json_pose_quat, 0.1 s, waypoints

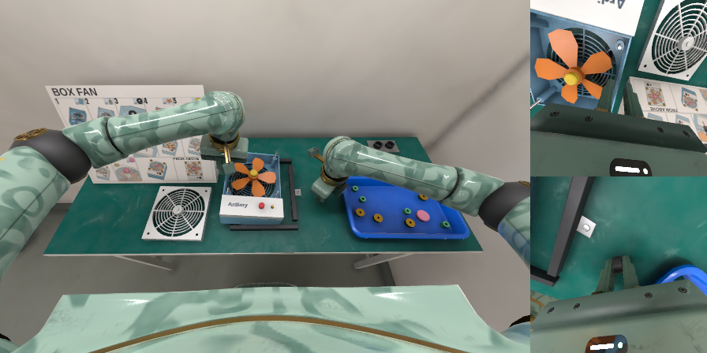R 414 -185 18, 0 0 -100, 70 -72 0, 15. L 463 106 106, 1 15 -99, 2 99 15, 18. Base. Camera 153 -2 563, 53 -1 -85, -2 -100 0
{"right": {"position": [0.414, -0.185, 0.018], "rotation": [0.001, -0.927, -0.375, -0.003], "gripper": 0.015}, "left": {"position": [0.463, 0.106, 0.106], "rotation": [0.003, 0.011, 0.997, 0.074], "gripper": 0.018}, "base": [0.000, 0.000, 0.000]}

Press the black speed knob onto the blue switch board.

{"right": {"position": [0.414, -0.185, 0.017], "rotation": [0.001, -0.926, -0.376, -0.002], "gripper": 0.000}, "left": {"position": [0.471, 0.111, 0.077], "rotation": [0.003, 0.014, 0.997, 0.073]}}
